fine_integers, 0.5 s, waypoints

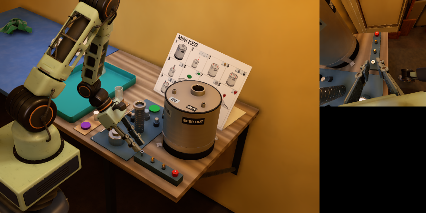R 368 -105 865, 21 -62 -76, -95 -32 0, 25. Base. Camera -428 -764 1813, 65 46 -60, 60 -79 5
36806,-10539,86529,21224,-15304,7922,2499,0,0,0

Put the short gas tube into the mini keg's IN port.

37337,-12010,84831,21224,-15302,7955,2500,4,-8,0
